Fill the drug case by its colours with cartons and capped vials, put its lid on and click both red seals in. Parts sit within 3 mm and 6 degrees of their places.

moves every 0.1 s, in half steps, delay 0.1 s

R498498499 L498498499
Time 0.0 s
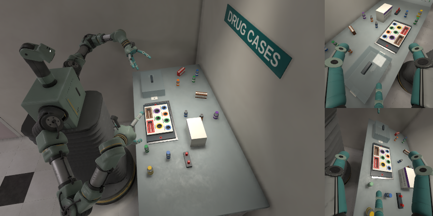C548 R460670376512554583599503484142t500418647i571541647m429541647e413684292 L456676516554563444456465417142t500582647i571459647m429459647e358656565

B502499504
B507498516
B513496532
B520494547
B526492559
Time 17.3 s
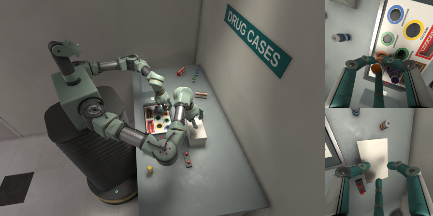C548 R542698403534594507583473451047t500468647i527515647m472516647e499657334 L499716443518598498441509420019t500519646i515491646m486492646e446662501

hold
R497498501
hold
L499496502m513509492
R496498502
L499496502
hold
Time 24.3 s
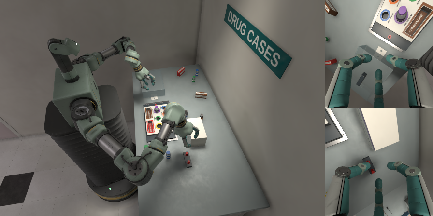C548 R529699370534594498568474432047t500468647i527515647m472516647e470657314 L473698482534594502461516409040t500528647i524486646m475486647e432654547

B500517417
B500518417
B500517419
B501517422
B501515427
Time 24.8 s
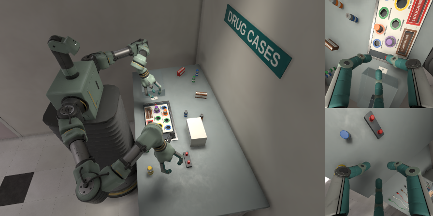C548 R504699337532594488545474415047t500468647i527515647m472516647e431657300 L483698461533594492436516424040t500528647i524486646m475486647e463654535

B500514434
B500512443
B500511452
B500508462
B499505473
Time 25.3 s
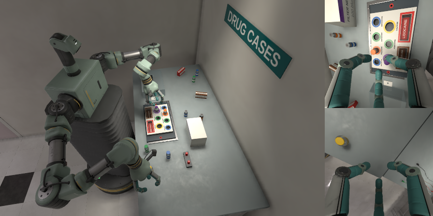C548 R479699317529594481525474407047t500468647i527515647m472516647e400657298 L487698443530594484421516441040t500528647i524486646m475486647e484654520

B500503485
hold
hold
hold
hold
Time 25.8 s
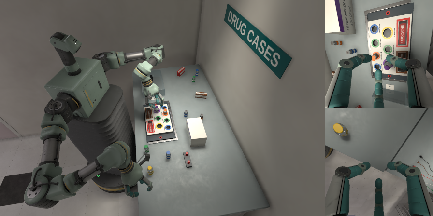C548 R473699313528594480520474406047t500468647i527515647m472516647e393657298 L487698439529594483418516445040t500528647i524486646m475486647e488654515

hold
L504498521499494502500t500504500i503498500m497498500
L512500539495484504500t500511500i509494500m491495500
L522502569493472508500
L531504593489462510500
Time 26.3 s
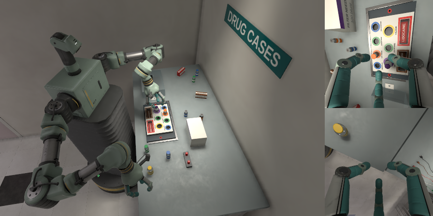C548 R473699313528594480520474406047t500468647i527515647m472516647e393657298 L488698441529594483420514441053t500535647i529483646m470483647e487654518

L536506612488456512500
L540506621487452513500
L542506627487450513500
L543506628487448513500
L543506628490448513500
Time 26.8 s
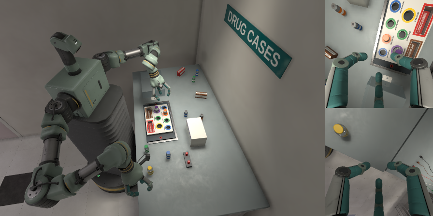C548 R473698314528594480520473406047t500468647i527515647m472516647e393657298 L496700462526595484440503420061t500539647i533480646m467481647e478658538

L543506628490448513500
L543506628490448513500
L543506628490448513500
L543506628490446513500
L543506628491446511500
